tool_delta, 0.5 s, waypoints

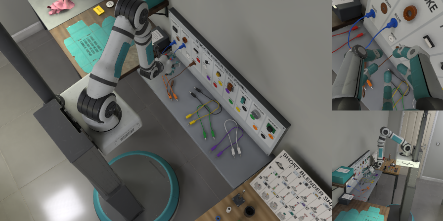R -74 1442 1025, 40 66 64, 70 23 -68, 44, tips 0 -30 147, 29 -9 147, 17 24 146, -17 24 146, -28 -10 146. Base. Camera 1692, -6 89 45, 100 7 0

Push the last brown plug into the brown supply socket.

R444504524520489480499t500501500i500500500m501500500r500500500l500500501 B500500500
